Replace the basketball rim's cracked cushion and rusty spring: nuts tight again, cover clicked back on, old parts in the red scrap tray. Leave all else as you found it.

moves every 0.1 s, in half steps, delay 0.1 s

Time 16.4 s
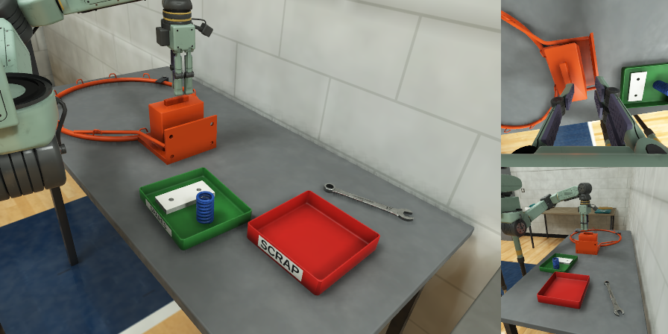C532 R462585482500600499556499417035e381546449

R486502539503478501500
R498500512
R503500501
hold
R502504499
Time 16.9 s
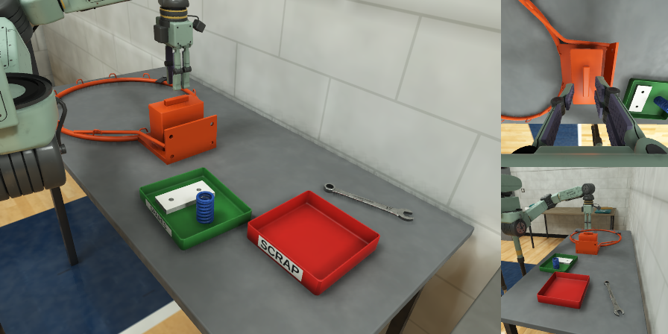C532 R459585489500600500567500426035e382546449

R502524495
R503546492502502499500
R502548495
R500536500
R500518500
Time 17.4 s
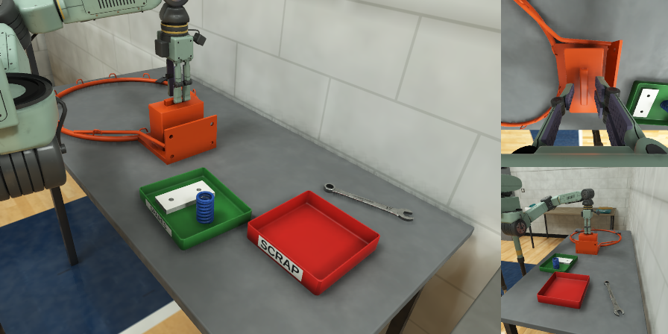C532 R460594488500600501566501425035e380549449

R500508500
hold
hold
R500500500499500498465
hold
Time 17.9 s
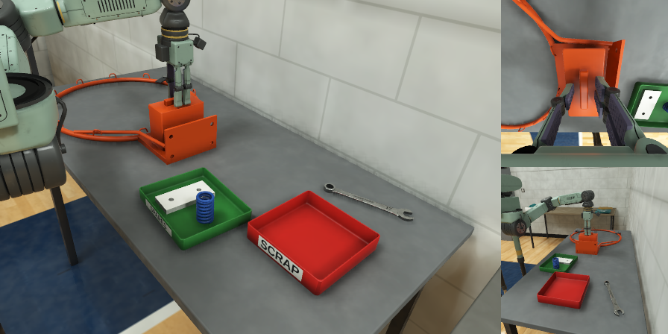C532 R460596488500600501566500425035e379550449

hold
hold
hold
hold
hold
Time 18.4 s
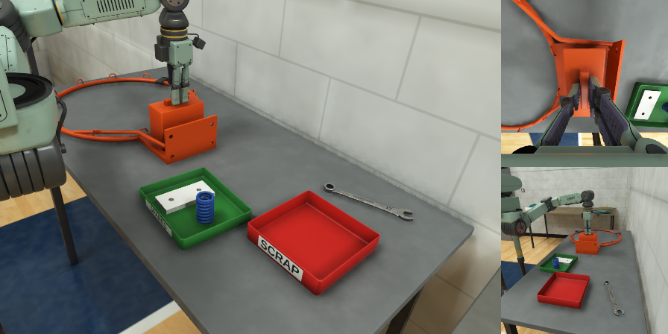C532 R459596488501600500566500425014e379551449

hold
hold
hold
R499468498
R500434500
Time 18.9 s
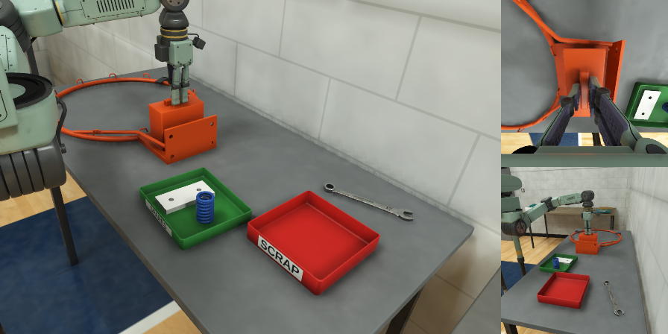C532 R459596488501600500566500425013e379551449

R500412500
R500414500
R500414500
R496414502
R471434515
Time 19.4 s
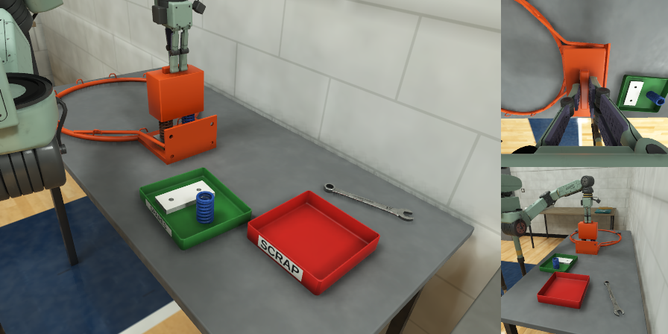C532 R459572488501600500566500425013e383541447

R443462529e486500493
R422488540e469520494
R415510545
R413520546
R411524545501500502500
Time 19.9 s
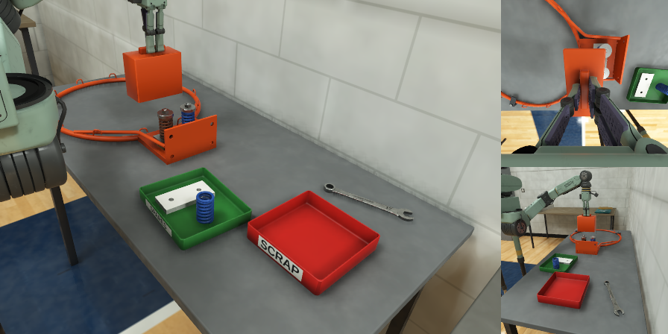C532 R441567498501600500566499425013e378541445

R412528544e466508482
R415530545e471508484
R413530546
R412532544
R414530544e483506490
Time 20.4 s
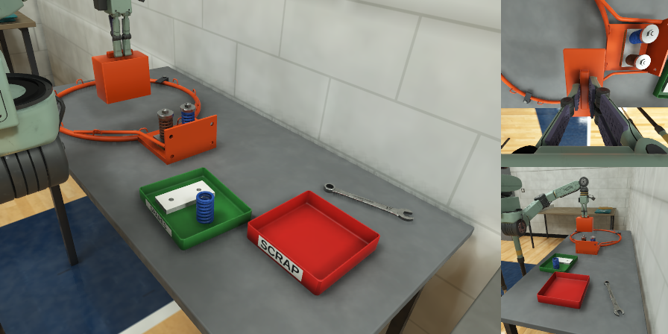C532 R417575510501600500566499425013e369545441

R414530544e487498490
R417530545e494500496
R413530546e497512503
R412530544
R418534542
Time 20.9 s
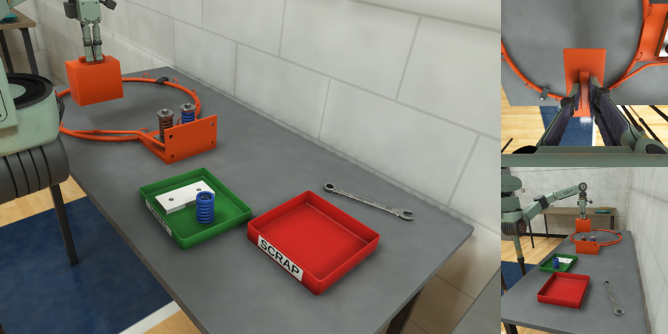C532 R393583522501600500566499425013e367548439

R440542533
R464550522
R483556512
R494554502
R502536499
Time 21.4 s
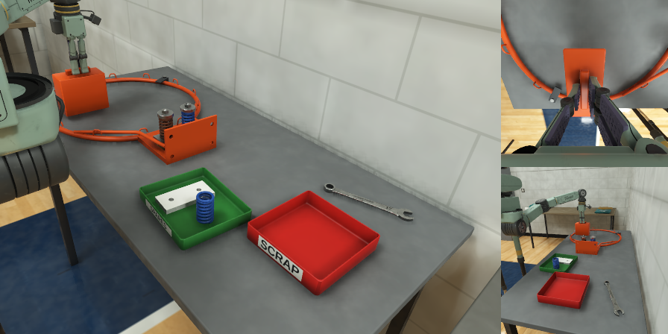C532 R381597529500600500566500425013e366555442

R502512499500500500521
hold
hold
hold
hold
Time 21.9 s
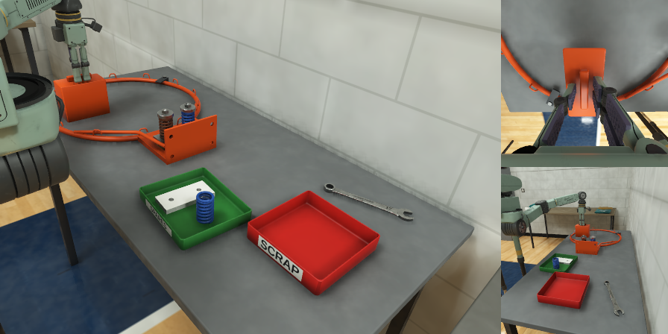C532 R381600529500600500566500425033e365557441

hold
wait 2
R500478500
R506458498500498500503
R531454482500488500500
R558460464500478500500
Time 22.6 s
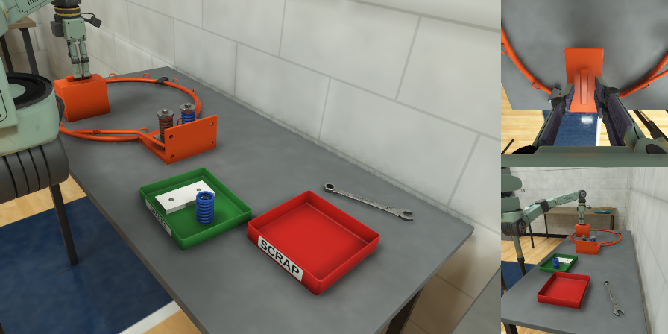C532 R381595528500600500566500425035e366555441

R581478450500474500500
R591496443500474500500
R593506442497476499500
R595506442497476499500
R598506440499476498500
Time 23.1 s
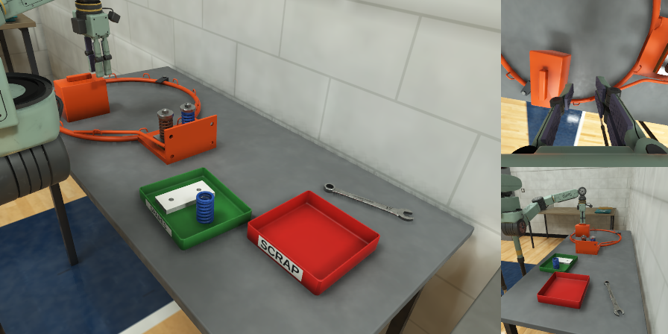C532 R402591515500600501581501442038e362550437

R598506440499476498500
R595506442499474498500
R595506443499474498500
R595506443499476498500
R595506443497476499500
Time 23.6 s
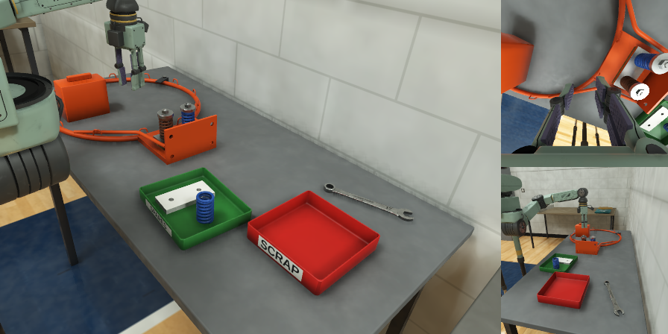C532 R429592499500600501593501463038e365547437

R595506442497476499500
R595506442499476498500
R581504450499480498500
R564502461499484498500e531502521
R535502480500490500500e516512517
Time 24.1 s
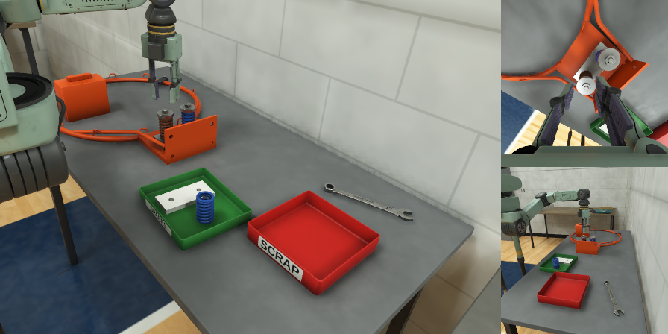C532 R454594484500600500599500484038e374541442

hold
R500500500499500498500
hold
R500498500
R500490500
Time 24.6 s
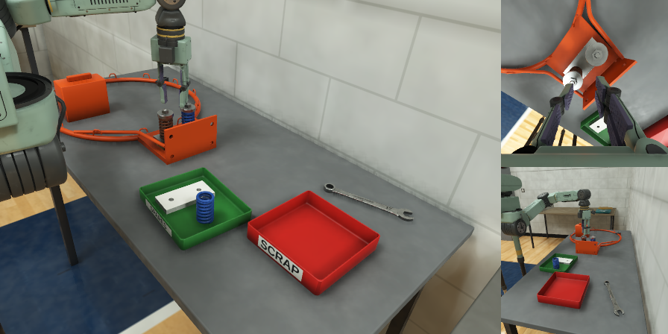C532 R459594481500600500599500488038e376543445

R506482498500498500500
R530476489500486500500
R560478476500476500500e544492520
R583498466500472500500e558508534
R594518461500472500500e569506533
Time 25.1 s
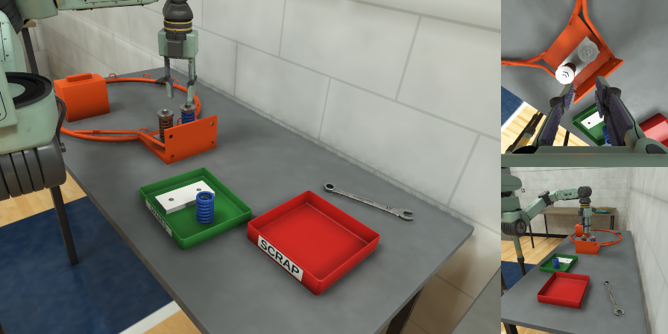C532 R465589479500600500600500498038e382541446

R602526458500472500500e578500529
R602526458500472500500e582518534
R600526459499472498500e583522531
R598528460499472498500e585508520
R600526459502474499500e590498511
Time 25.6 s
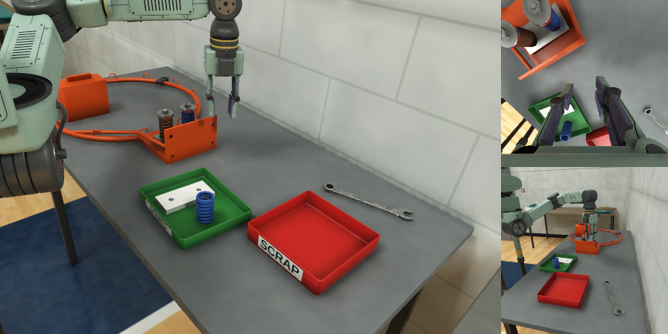C532 R493595468500600500597500525038e404544456

R600524459502474499500
R600526459499472498500
R600526459499472498500
R600526459501472497500
R600526459501472497500
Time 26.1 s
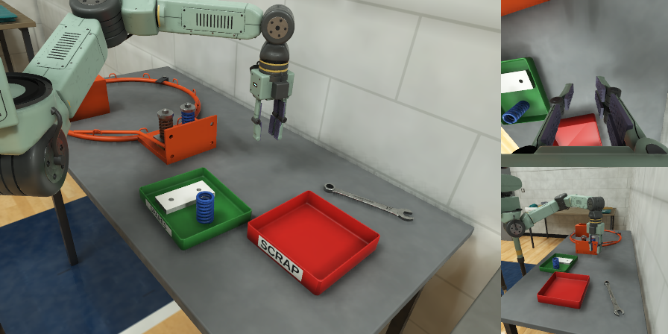C532 R521603457500600500587500549037e430544457

R601526461501472497500
R601526461500474500500
R602526458500474500500
R598526460501472497500
R598526460501472497500
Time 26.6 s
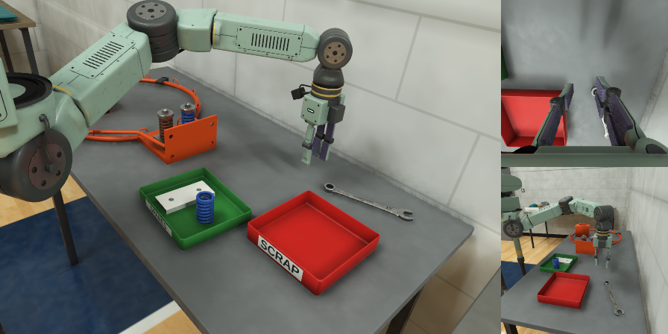C532 R549610445499600500571501570038e459548450

R597526462501474497500
R584522468502478499500
R565518474502482499500
R536510487501490497500
R511502500
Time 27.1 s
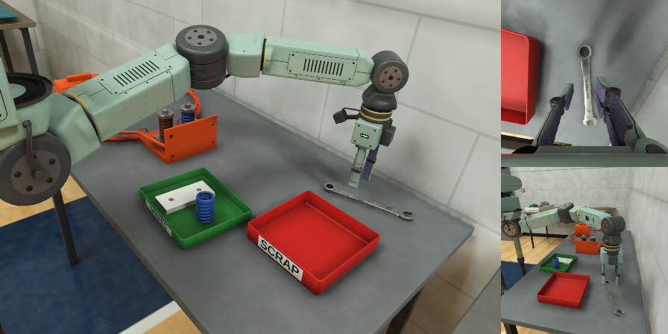C532 R573616435499600500553500585038e483555436

hold
hold
R499528503500496500500
R497556503498492501500
R497556503
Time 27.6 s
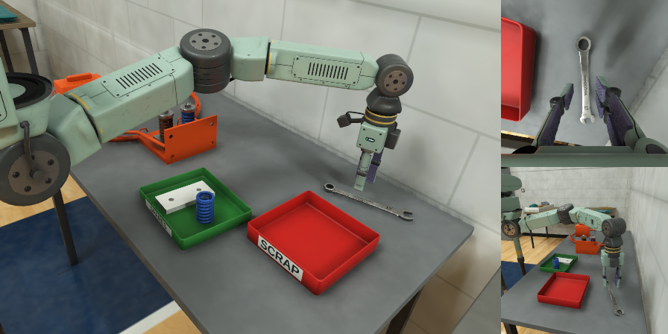C532 R574619435500600501551499586038e483556435

R499538503500498500500
R498520501
R500508500
hold
R500500500500500500462
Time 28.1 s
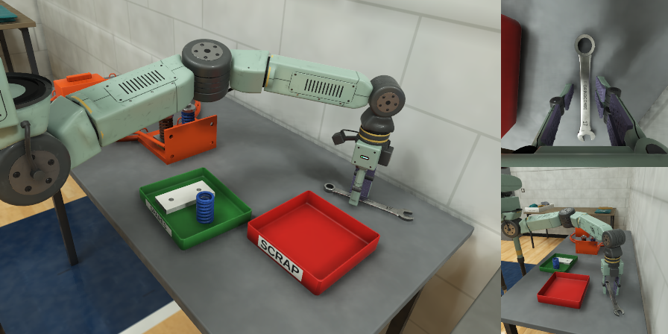C532 R574628436500600500549500587038e483561437

hold
hold
hold
hold
hold
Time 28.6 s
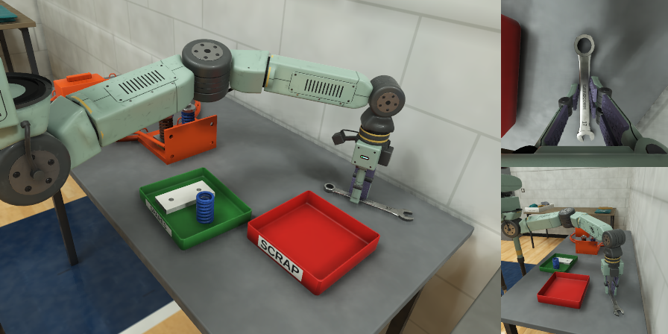C532 R574628436500600500549500587017e483561437

hold
hold
hold
hold
R500468500
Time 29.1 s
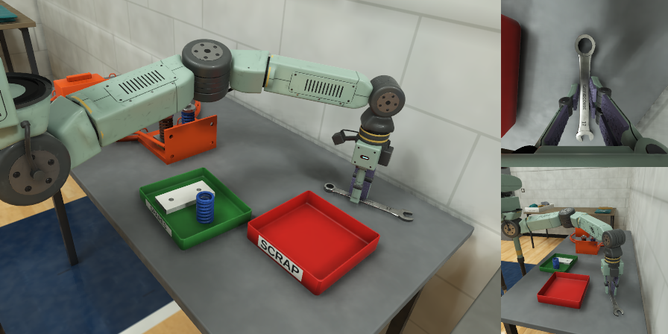C532 R574628436500600500549500587017e483561437

R500436500
R500418500
R495418504500504500500
R477428523500530500500
R453444548500556500500
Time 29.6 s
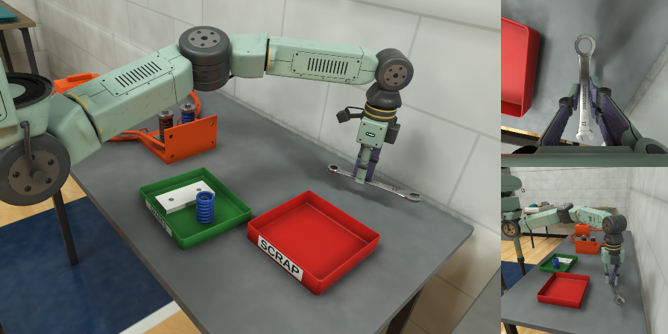C532 R573612436500600500550500587017e483553435

R433464571497564499500
R421480580498564501500
R418488583500566500500
R418488583500566500500
R418488583501564502500e428506540
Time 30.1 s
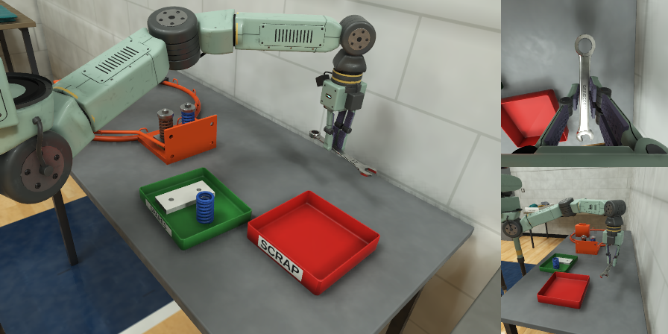C532 R555603454501600500589499545017e465548447

R419488581501562502500
R418488583500564500500
R419488581498564501500
R419488581499564503500
R420488582500564500500
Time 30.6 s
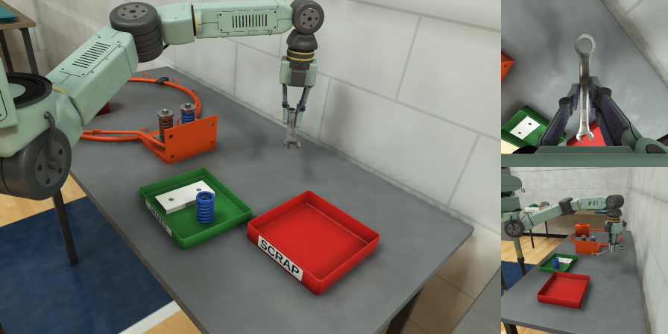C532 R532600477501600500599499485017e445550456

R420488582500564500500
R418488581501564502500
R419488581500564500500
R421490580500562500500
R432496569500554500500
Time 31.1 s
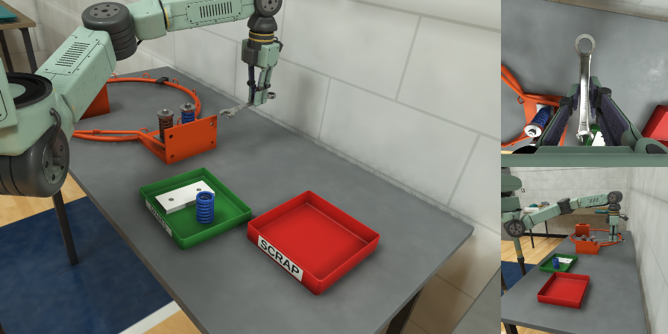C532 R509596500500600500572499430017e430551460

R445506554501544502500
R466520528501526502500
R485528506500510500500
R496520500
hold
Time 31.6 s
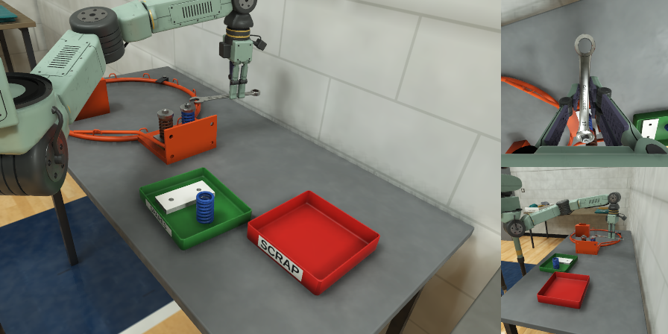C532 R497600511500600499545499411017e424554461

hold
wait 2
R499498498
R498498494501502502500
R495498493503502501500
R493500494
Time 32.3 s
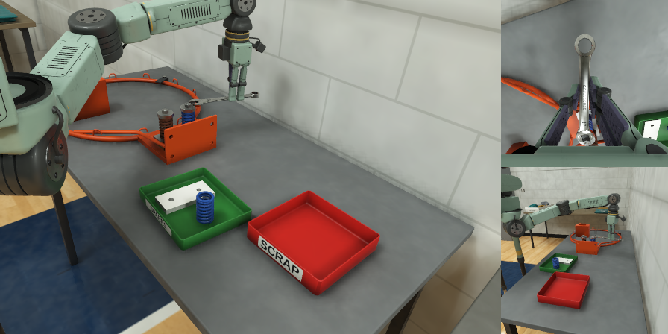C532 R496601511500600500545500411017e423554461

R492500492
R490500491
R490498491
R492498492
R493500494498498501500
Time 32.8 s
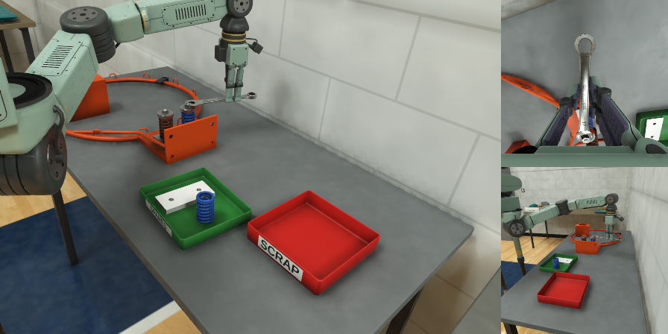C532 R494601509500600501544501410017e419554461

R493498494
R491498493
R493498499500494500500
R496500506500490500500
R495500509500488500500
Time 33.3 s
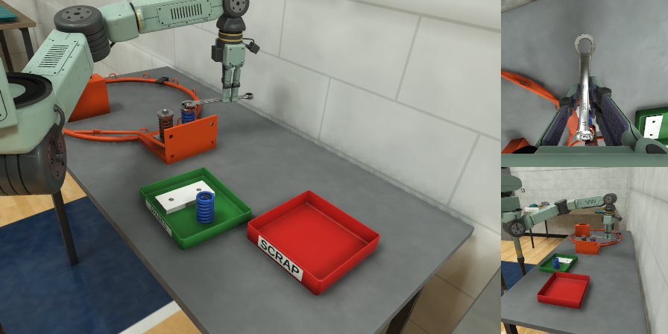C532 R492600508500600500545500411017e416554461

R495500509500488500500
R493498509500486500500
R492498512500484500500
hold
hold
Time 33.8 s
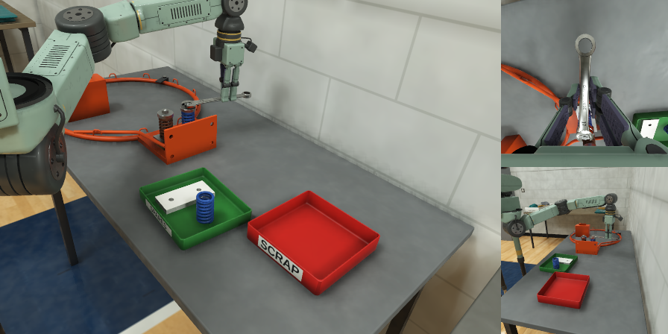C532 R491601510500600499553500415017e417554461

R497498503
hold
R496498506502492499500
R487498516502480499500
R477498527501466502500
R472498532501458502500
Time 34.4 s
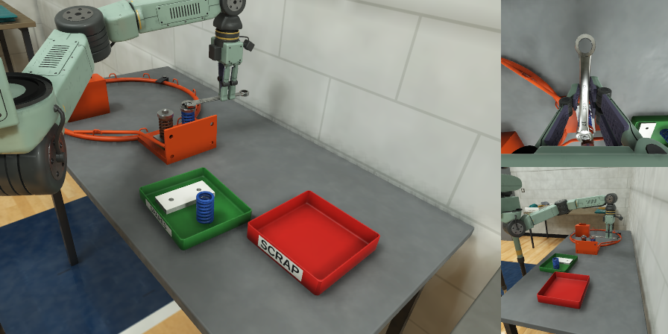C532 R489601512500600499560500420017e417554461

R469498529503458501500
R467498525501460502500
R466500523501460502500
R465498520501460502500
R466498517501462502500
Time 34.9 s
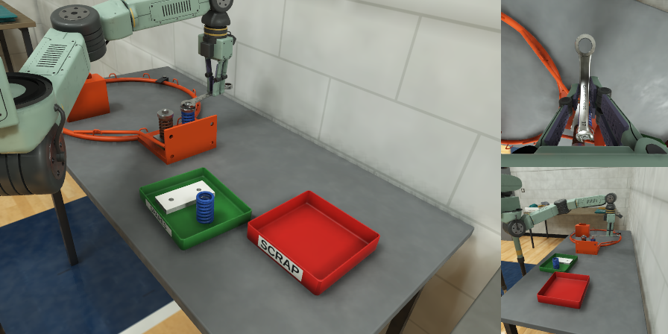C532 R481601520500600500586500448017e414553460

R464500513500464500500
R464500511500464500500
R462500508501462502500
R466500506501466502500
R481500502500480500500
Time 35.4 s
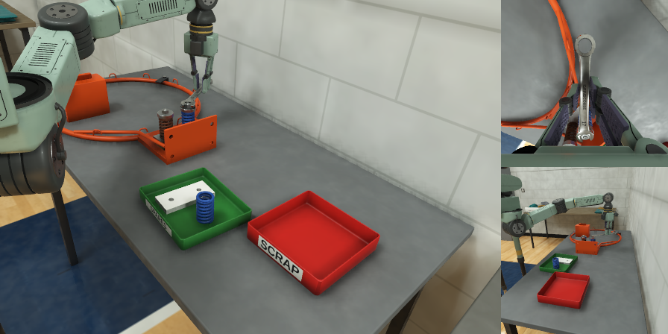C532 R471600523500600500598500482017e409553460

hold
hold
R503498503500502500500
R504498509500504500500
R501496522
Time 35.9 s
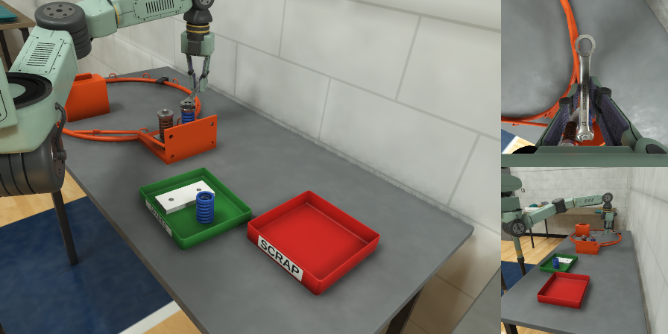C532 R469600524500600500599500486017e407553459

R497492528
R490476517
R478464501500496500500
R453474477500492500500
R432494458500490500500
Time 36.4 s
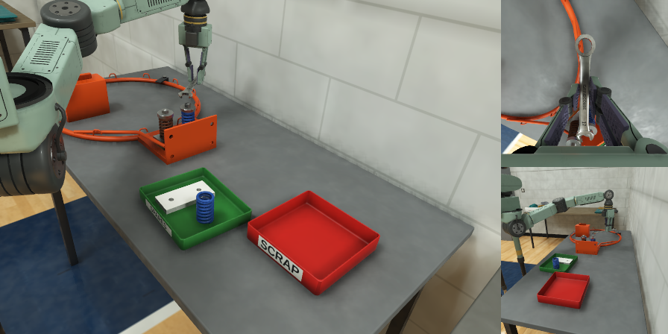C532 R466595527500600500599500487017e410551459

R433508457500490500500
R449514463498492501500
R474522476
R492526486498498501500
R499518494
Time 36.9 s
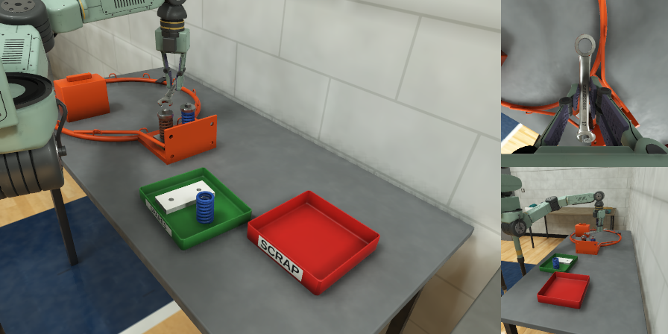C532 R453599518500600500600500494017e390550454

hold
hold
hold
R501500497
R502502495499500498500
R501500493
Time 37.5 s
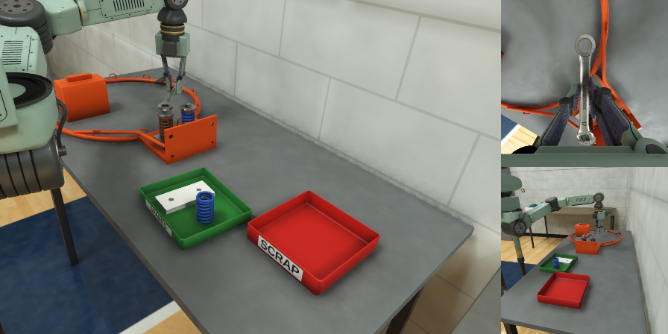C532 R453601517500600500600500495017e390551454

R500500491
R502500488
R503500488
R502498490
R502498490
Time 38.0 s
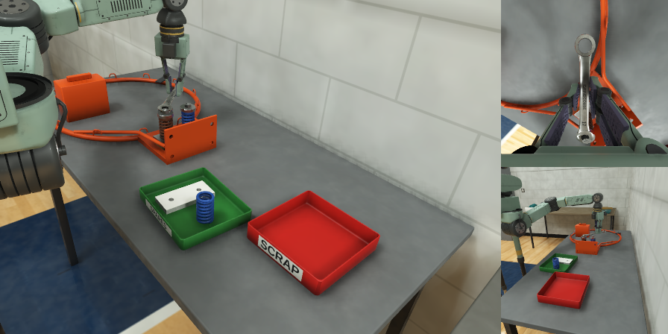C532 R453601515500600500600500494017e388551453

R502498488
R502500488
R499500492498498501500
R492498497498494501500
R488498498499490498500
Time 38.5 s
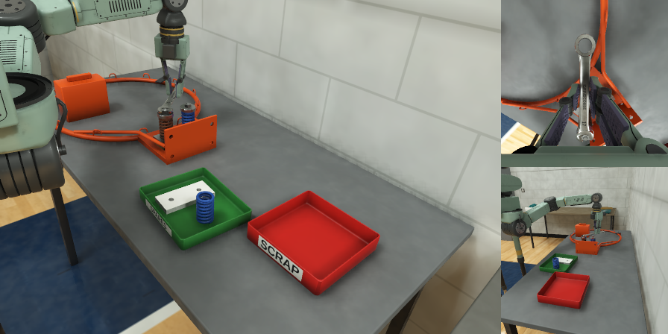C532 R453601512500600500600500496017e386550453

R488498498500488500500
R487500499498486501500
R484500498498486501500
R486500497498486501500
hold
